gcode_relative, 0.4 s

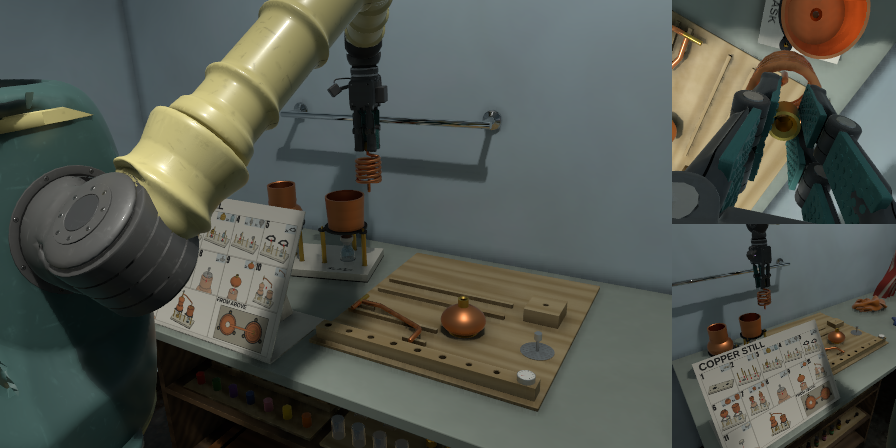R 865 -7 1097, -1 0 -100, 96 29 -1, 17. Camera -267 -781 1397, 74 58 -34, 60 -80 -6

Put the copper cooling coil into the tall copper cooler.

G91 G1 X3.6 Y66.3 Z-29.6 A0.2 B-0.4 C1.8 S0.0
